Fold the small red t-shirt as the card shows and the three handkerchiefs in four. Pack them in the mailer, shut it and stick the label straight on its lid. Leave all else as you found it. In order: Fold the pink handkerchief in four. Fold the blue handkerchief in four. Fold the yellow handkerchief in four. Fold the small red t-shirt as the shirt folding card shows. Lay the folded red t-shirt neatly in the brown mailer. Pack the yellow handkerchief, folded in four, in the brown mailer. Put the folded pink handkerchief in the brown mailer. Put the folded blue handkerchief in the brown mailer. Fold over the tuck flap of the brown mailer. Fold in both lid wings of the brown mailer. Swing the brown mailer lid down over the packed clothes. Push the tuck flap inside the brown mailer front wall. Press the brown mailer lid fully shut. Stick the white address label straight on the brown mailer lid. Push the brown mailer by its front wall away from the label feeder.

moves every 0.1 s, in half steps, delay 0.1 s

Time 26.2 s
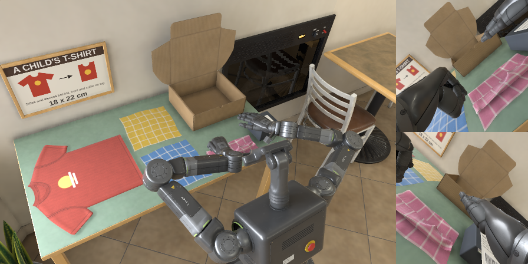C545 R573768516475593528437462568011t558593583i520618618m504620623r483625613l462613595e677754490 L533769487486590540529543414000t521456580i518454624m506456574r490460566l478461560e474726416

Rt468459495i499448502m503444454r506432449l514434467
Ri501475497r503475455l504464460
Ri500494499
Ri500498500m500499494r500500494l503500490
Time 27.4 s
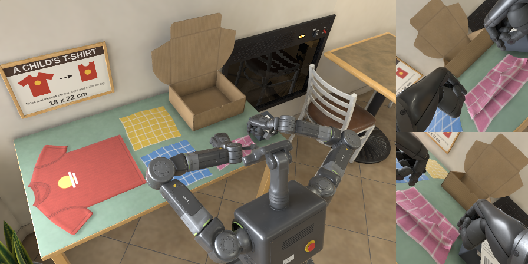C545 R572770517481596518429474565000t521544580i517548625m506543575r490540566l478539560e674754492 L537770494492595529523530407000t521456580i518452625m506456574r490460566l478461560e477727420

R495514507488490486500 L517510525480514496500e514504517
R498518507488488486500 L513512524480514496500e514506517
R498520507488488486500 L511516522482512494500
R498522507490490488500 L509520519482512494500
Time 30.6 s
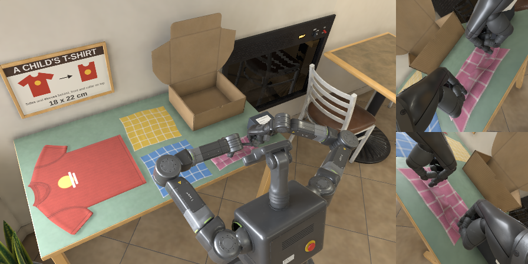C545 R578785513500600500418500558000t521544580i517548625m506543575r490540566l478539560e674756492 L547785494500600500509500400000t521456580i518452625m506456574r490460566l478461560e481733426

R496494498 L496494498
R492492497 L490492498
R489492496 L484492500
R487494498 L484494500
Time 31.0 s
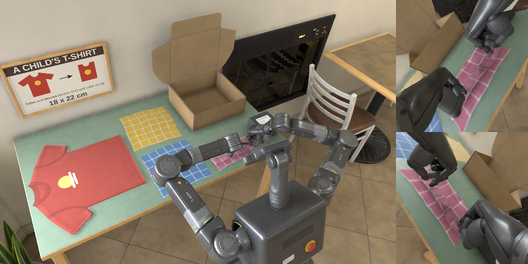C545 R577784513500600500418501558000t521544580i517548625m506543575r490540566l478539560e672756493 L545784494500600500508500400000t521456580i518452625m506456574r490460566l478461560e480733426

R487498498 L484498500
R490502498 L484502500
R490504498 L484504500
R493504498 L489504499
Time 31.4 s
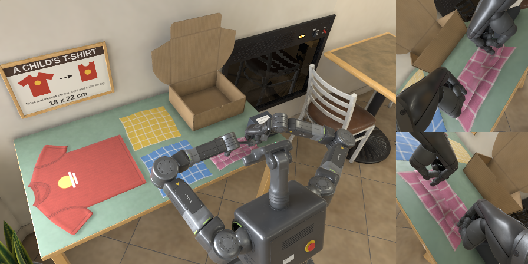C545 R574785513500600500418501558000t521544580i517548625m506543575r490540566l478539560e670756495 L542785495500600500509500400000t521456580i518452625m506456574r490460566l478461560e478734424

R496502498 L493502498
hold
hold
hold
L500498497
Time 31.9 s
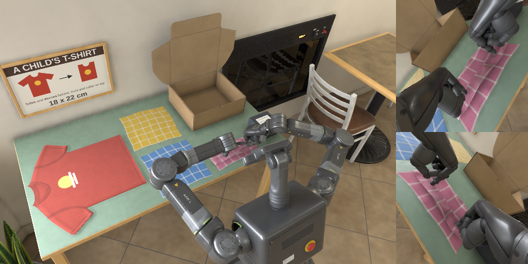C545 R574786513500600500418500558000t521544580i517548625m506543575r490540566l478539560e670756495 L541785495500600500509500400000t521456580i518452625m506456574r490460566l478461560e478734424

R500498497
L500500497
R500500497
hold
R500500497
L499500496
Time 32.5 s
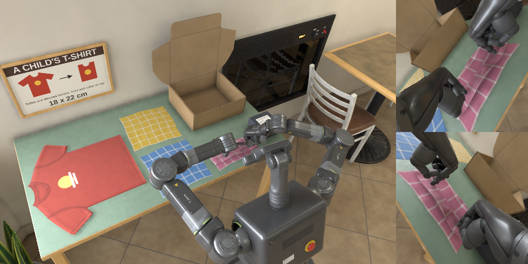C545 R574786513500600500418500558000t521544580i517548625m506543575r490540566l478539560e670757495 L541786495500600500509500400000t521456580i518452625m506456574r490460566l478461560e478734424

hold
L499498498
hold
hold
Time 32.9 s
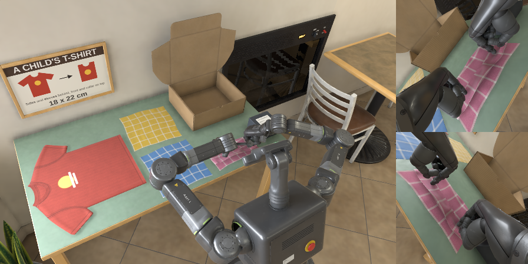C545 R574786513500600500418500558000t521544580i517548625m506543575r490540566l478539560e670757495 L541786495500600500509500400000t521456580i518452625m506456574r490460566l478461560e478734424

R502498496 L500498494
R503498492 L502498490
R505498488 L505498488
R505498488 L505500488i499500500
R505500488 L505500488
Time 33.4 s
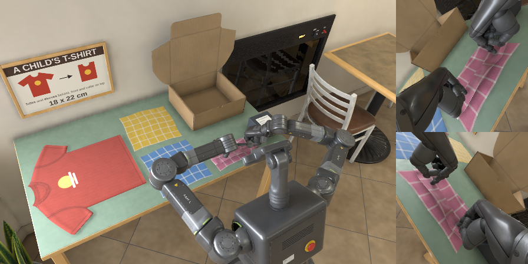C545 R575786511500600500418500558000t521544580i517548625m506543575r490540566l478539560e671757494 L542786494500600500509500400000t521456580i518452625m506456574r490460566l478461560e478734424

R505500488 L505500488
R505500488 L505498488
R505500488 L506498489
R505498488 L506498489
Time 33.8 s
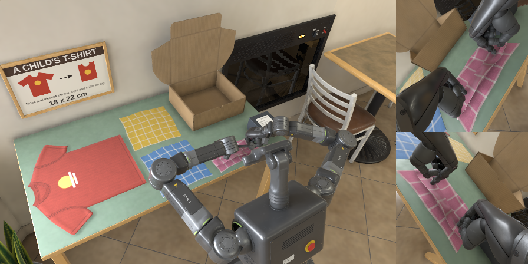C545 R576786509500600500418500558000t521544580i517548625m506543575r490540566l478539560e672757493 L543786492500600500509500400000t521456580i517452625m506456574r490460566l478461560e478734424

R505498488i500499500 L505498488
R505498490 L504498489
hold
hold
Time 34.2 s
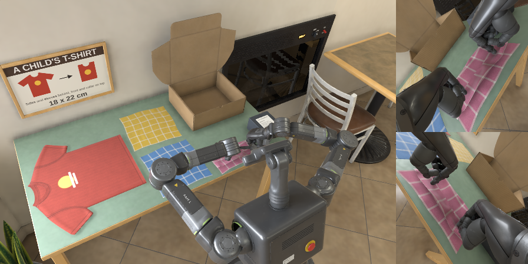C545 R577786507500600500418500558000t521544580i517547624m506543575r490540566l478539560e673756492 L544786490500600500509500400000t521456580i517452625m506456574r490460566l478461560e478734424

hold
R500496497 L499494498
R500486497 L496476495500504500500
R500476497i500501500 L491458492500508500500
R500468497 L485452489501512502500
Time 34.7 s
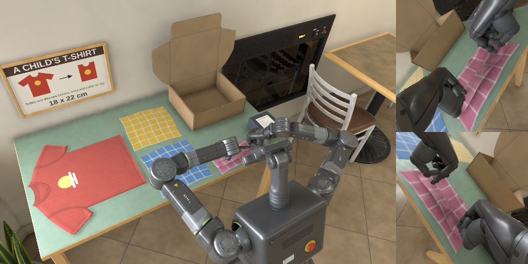C545 R577785507500600500418500558000t521544580i517547624m506543575r490540566l478539560e673756493 L543783490500600500507500400000t521456580i517452625m506456574r490460566l478461560e477732422

R500464497 L484454488500516500500
R502460499 L483460486500522500500
R503458500 L480466486500526500500
R504456502 L480468483500530500500e477498470
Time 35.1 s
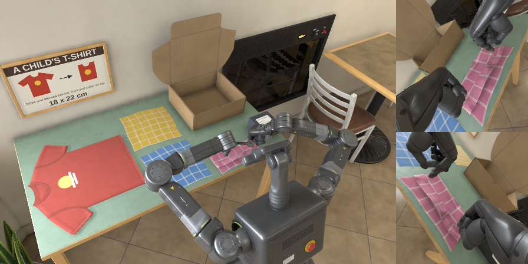C545 R577777507500600500418500558000t521544580i517548624m506543575r490540566l478539560e672754493 L540774487500600500493500400000t521456580i517452625m506456574r490460566l478461560e472731416

R506452500 L479468481500532500500
R510452499 L479468479502534499500
R511452501 L479472476502534499500
R513452502 L479474476500534500500
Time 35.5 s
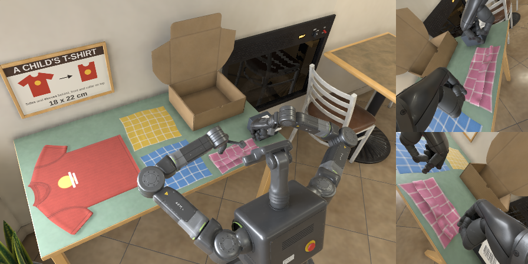C545 R579768508500600500418500558000t521544580i517548624m506543575r490540566l478539560e671751494 L536768483500600500469500405000t521456580i517452625m506456574r490460566l478461560e467732409

R517450501 L481476475500534500500
R520452501 L482482473500534500500
R521454503 L481484472500534500500
R521458503 L484486472500532500500
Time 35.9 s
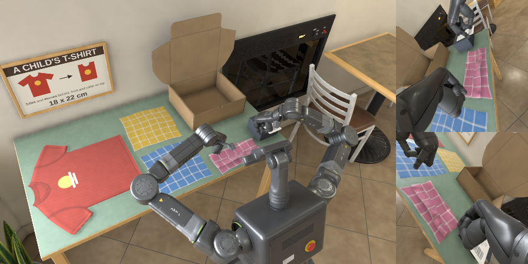C545 R583758509500600500418500558000t521544580i517548624m506543575r490540566l478539560e671748494 L532764478500600501446501416000t521456580i517452625m506456574r490460566l478461560e463736405

R522462504 L485490473500528500500
R521464503 L487492476498526501500
R520468501 L489494478498524501500e492506488
R518472503 L492496478500522500500
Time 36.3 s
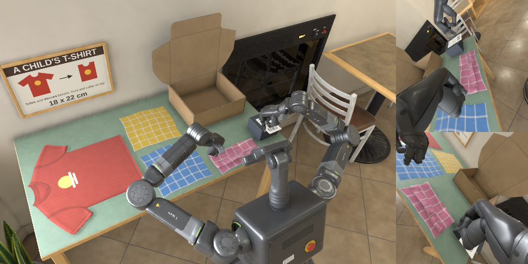C545 R588750510500600500418500557000t521544580i517548624m506543575r490540566l478539560e672746493 L529762473500600500430500429000t521456580i517452625m506456574r490460566l478461560e461738402

R517476501 L491496481500516500500
L495498488499510498500
hold
R499498498
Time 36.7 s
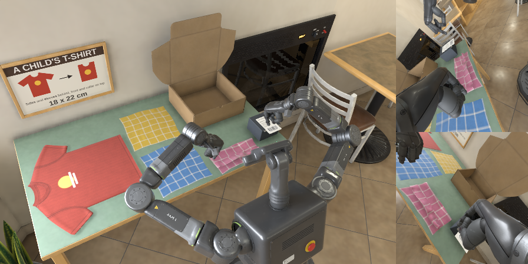C545 R590747511500600500418500558000t521544580i517548624m506543575r490540566l478539560e673745492 L527762471500600500423500436000t521456580i517452625m506456574r490460566l478461560e460739401

hold
hold
R499498496
R495498491498498501500
R491500487495496504500e507498496
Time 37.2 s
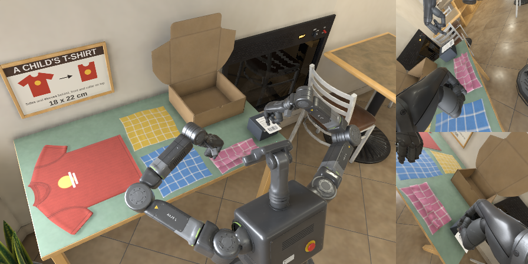C545 R590747511500600500418500557000t521544580i517548624m506543575r490540566l478539560e673745492 L527762471500600500423500436000t521456580i517452625m506456574r490460566l478461560e460739401

R486502483492494507500e507500496
R483502478489492509500e503500497
R478502472485490510500e500502500
R475504466482488513500e502502499
